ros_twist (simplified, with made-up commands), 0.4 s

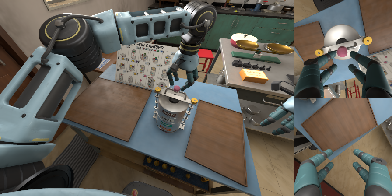R 439 -351 232, 0 0 -100, 74 -67 0, 48, tips 19 -32 131, 19 32 131, -19 33 131, -19 -32 131. L 506 -12 280, 2 -1 -100, 41 91 0, 31, tips 19 23 131, 19 -24 131, -19 -22 131, -19 22 131. Base. Head 16 48. Camera 130 20 582, 64 18 -75, 27 -96 0

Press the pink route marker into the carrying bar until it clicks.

right_twist: {linear: {x: 0.000, y: 0.000, z: 0.000}, angular: {x: 0.00, y: 0.00, z: 0.00}}
right_gripper: {position: 0.049}
right_thumb: {thumb_x: 0.000, thumb_y: 0.000, thumb_z: 0.000}
right_index: {index_x: 0.000, index_y: 0.000, index_z: 0.000}
right_middle: {middle_x: 0.000, middle_y: 0.000, middle_z: 0.000}
right_ring: {ring_x: 0.000, ring_y: 0.000, ring_z: 0.000}
left_twist: {linear: {x: -0.002, y: -0.004, z: 0.015}, angular: {x: 0.00, y: 0.00, z: 0.00}}
left_gripper: {position: 0.019}
left_thumb: {thumb_x: 0.000, thumb_y: -0.014, thumb_z: 0.000}
left_index: {index_x: 0.000, index_y: 0.016, index_z: 0.001}
left_middle: {middle_x: 0.000, middle_y: 0.014, middle_z: 0.001}
left_ring: {ring_x: 0.000, ring_y: -0.011, ring_z: 0.001}
cmd_vel: {linear: {x: 0.000, y: 0.000}, angular: {z: 0.000}}
head: {pan: 0.00, tilt: 0.00}
